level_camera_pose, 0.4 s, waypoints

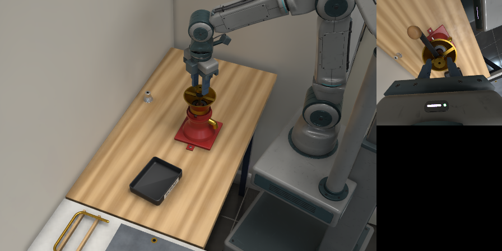R 40 985 1093, 0 100 0, 61 0 -79, 39. Camera 1194, 0 73 69, 100 0 0
R510746523500600500561500421039

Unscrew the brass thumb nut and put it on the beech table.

R510746523500600500536500407039
